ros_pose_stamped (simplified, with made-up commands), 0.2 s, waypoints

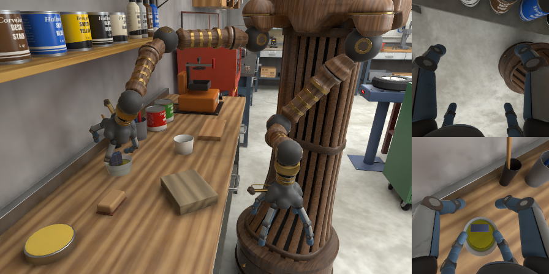R 818 -404 988, 0 -65 -76, -71 53 -46, 101, tips 0 -60 179, 59 0 179, -1 61 179, -65 2 179. L 550 229 793, 0 0 -100, 0 -100 0, 195, tips 0 110 179, 110 0 179, 0 -110 179, -110 0 179. Camera 1279 588 1466, -65 -64 -40, -70 71 -1
right_pose: {position: {x: 0.8184, y: -0.4036, z: 0.9883}, orientation: {x: 0.363, y: -0.865, z: 0.319, w: 0.131}}
right_gripper: {position: 0.1006}
right_thumb: {thumb_x: 0.0000, thumb_y: -0.0596, thumb_z: 0.1792}
right_index: {index_x: 0.0588, index_y: -0.0003, index_z: 0.1790}
right_middle: {middle_x: -0.0009, middle_y: 0.0607, middle_z: 0.1786}
right_ring: {ring_x: -0.0652, ring_y: 0.0024, ring_z: 0.1792}
left_pose: {position: {x: 0.5496, y: 0.2285, z: 0.7929}, orientation: {x: -1.000, y: 0.000, z: 0.001, w: 0.001}}
left_gripper: {position: 0.1954}
left_thumb: {thumb_x: 0.0000, thumb_y: 0.1097, thumb_z: 0.1788}
left_index: {index_x: 0.1098, index_y: 0.0000, index_z: 0.1788}
left_middle: {middle_x: 0.0000, middle_y: -0.1098, middle_z: 0.1788}
left_ring: {ring_x: -0.1098, ring_y: 0.0000, ring_z: 0.1788}

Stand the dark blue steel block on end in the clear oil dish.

right_pose: {position: {x: 0.8111, y: -0.3786, z: 1.0128}, orientation: {x: 0.363, y: -0.866, z: 0.319, w: 0.132}}
right_gripper: {position: 0.0998}
right_thumb: {thumb_x: 0.0000, thumb_y: -0.0595, thumb_z: 0.1793}
right_index: {index_x: 0.0592, index_y: -0.0003, index_z: 0.1790}
right_middle: {middle_x: 0.0002, middle_y: 0.0598, middle_z: 0.1786}
right_ring: {ring_x: -0.0600, ring_y: 0.0004, ring_z: 0.1792}
left_pose: {position: {x: 0.5494, y: 0.2285, z: 0.7931}, orientation: {x: -1.000, y: 0.000, z: 0.000, w: 0.000}}
